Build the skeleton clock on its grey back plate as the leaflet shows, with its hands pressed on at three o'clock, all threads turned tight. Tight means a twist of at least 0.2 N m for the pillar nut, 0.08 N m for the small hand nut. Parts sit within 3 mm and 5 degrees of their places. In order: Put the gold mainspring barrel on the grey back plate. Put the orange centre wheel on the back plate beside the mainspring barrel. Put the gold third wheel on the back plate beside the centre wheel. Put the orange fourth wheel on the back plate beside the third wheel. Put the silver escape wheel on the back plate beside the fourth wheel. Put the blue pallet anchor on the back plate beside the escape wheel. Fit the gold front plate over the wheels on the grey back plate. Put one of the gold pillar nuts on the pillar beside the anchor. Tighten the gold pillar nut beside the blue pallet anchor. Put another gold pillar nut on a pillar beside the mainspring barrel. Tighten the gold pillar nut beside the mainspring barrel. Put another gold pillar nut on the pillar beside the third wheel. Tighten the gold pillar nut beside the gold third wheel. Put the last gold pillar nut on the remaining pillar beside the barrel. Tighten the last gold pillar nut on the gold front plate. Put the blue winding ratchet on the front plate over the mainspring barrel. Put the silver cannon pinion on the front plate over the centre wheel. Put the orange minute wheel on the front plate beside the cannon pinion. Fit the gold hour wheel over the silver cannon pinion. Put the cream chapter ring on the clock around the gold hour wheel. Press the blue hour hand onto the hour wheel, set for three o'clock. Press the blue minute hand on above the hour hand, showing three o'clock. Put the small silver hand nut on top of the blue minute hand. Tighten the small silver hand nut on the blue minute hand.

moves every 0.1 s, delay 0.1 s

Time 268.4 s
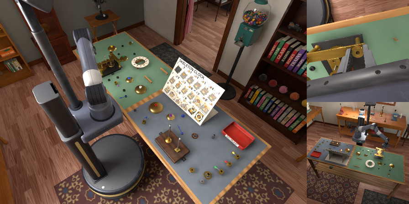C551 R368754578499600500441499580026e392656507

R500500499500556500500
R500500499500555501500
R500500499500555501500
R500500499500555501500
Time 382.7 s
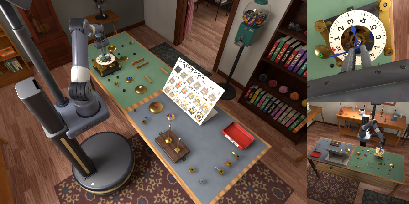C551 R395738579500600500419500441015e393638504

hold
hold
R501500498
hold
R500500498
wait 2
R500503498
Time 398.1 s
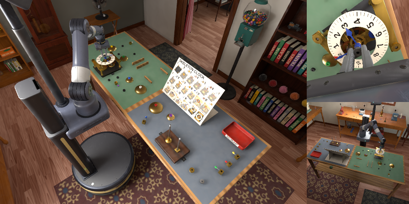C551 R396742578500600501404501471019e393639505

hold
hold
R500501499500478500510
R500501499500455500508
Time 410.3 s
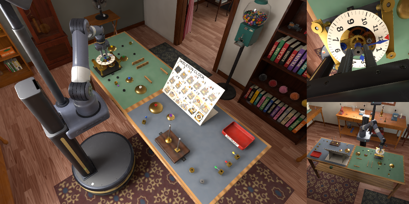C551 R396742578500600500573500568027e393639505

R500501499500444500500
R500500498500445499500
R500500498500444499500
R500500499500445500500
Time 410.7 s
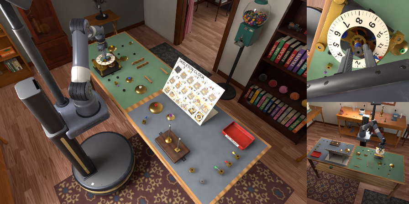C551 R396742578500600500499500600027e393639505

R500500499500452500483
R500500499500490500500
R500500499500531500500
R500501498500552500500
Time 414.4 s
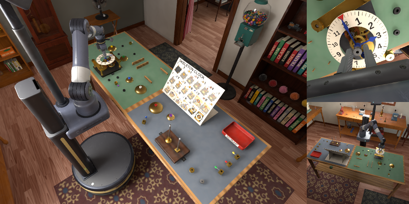C551 R396742578500600501553501415027e393639505

R500500498500445500500
R500500498500444499500
R500500499500443499500
R500500499499444500500
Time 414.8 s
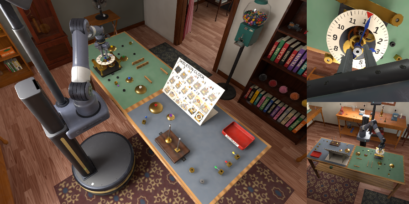C551 R396742578500600501598500481027e393639505

R500501499499444500500
R500501499500444500500
R500500498500444500500
R500500498500445500500
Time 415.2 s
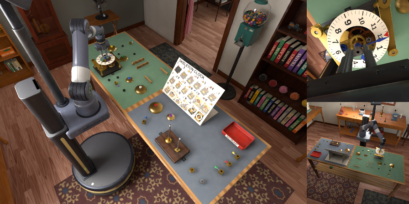C551 R396742578500600500580500560027e393640505

R500500499500444500500
R500500499500445500500
R500500499500444500500
R500500499500444500500
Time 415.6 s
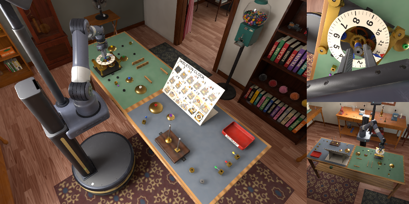C551 R396742578500600500510500600027e393640505

R500501499500444500500
R500501499500452500483
R500500498501491500500
R500500498501532500500
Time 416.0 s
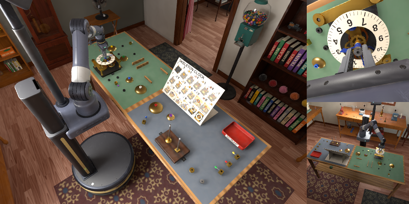C551 R396742578500600500443500582020e393640505

R500500498500552500500
R500500498500556500500
R500500498500556500500
R500500498500557500500
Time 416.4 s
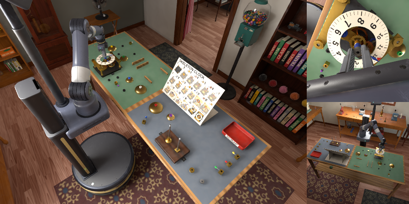C551 R396742578500600500512500599019e393640505

R500500498500557500500
R500500498500556500500
R500500498501556500500
R500500498501556500500
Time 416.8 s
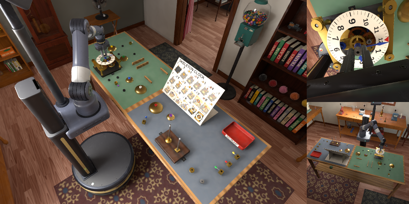C551 R396742578500600500582500557019e393640505

R500500498500555500500
R500500498500555500500
R500500498500555500500
R500500498500556500500
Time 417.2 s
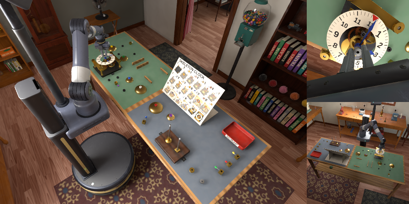C551 R396742578500600500598500478019e393640505

R500500498501556500500
R500500498501555500500
R500499498500556501500
R500499498500557501500
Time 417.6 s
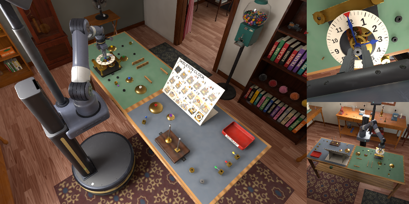C551 R396742578500600501550501413019e393639505

R500500498500556500500
R500500498500557500500
R500500498500557500500
R500500498500554500500
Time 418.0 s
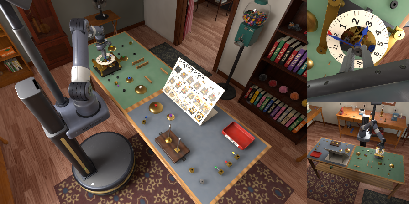C551 R396742578500600501470501404020e393639505

R500500498500534500500
hold
hold
hold
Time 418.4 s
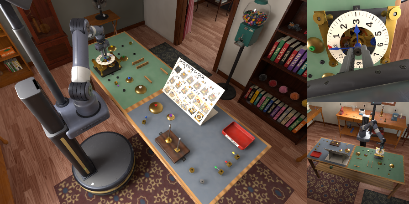C551 R396742578500600501436500423019e393639505

R500500498500520500500
R500500498501535500500
R500500498501527500500
R499500498500510500500
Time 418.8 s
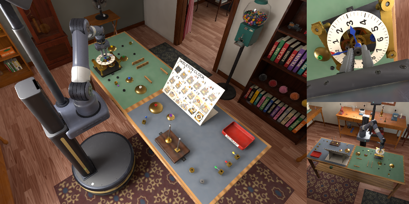C551 R396742578500600501416501446019e393639505

hold
R499500499
R499500499500500500510
R500500499500500500508
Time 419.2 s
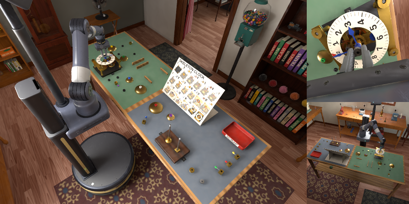C551 R396742578500600501413501450019e393639505

hold
hold
R500499499500500500540
R500491498500500500540
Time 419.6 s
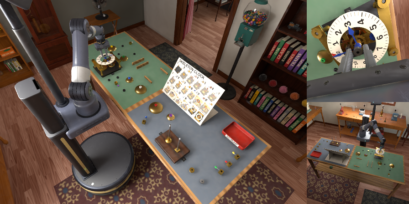C551 R396742578500600501413500450027e393639505

R499482496500500500540
R499473487501500500540
R499469477500500500540
R499467472500500500540
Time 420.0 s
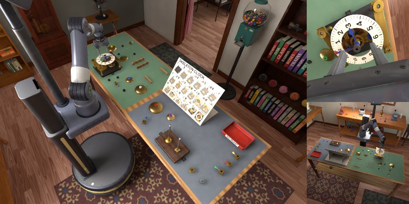C551 R396733575500600501413501450062e393635501

R499469472500500500540
R499475476500500500535
R500482482
R500491490
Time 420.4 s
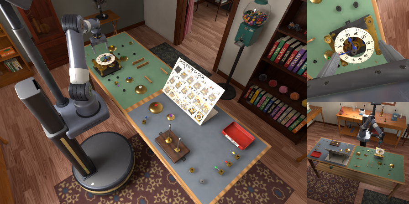C551 R395721565500600501413501450098e392626488

hold
hold
hold
hold
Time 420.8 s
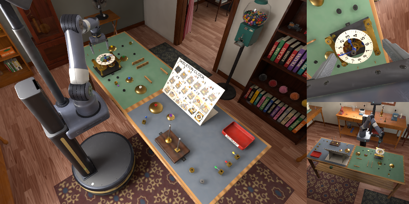C551 R395719563500600501413501450110e392624486

hold
hold
hold
hold
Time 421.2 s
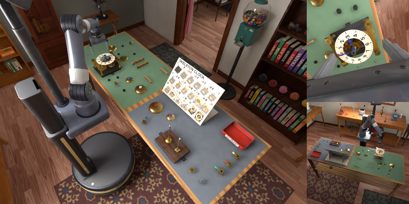C551 R395719563500600501413501450110e392624486

hold
hold
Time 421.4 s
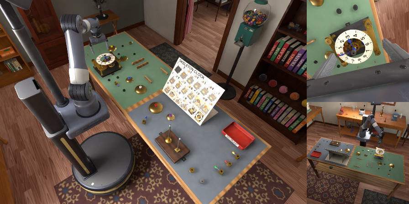C551 R395719563500600501413501450110e392624486

hold
hold
R500500498
done
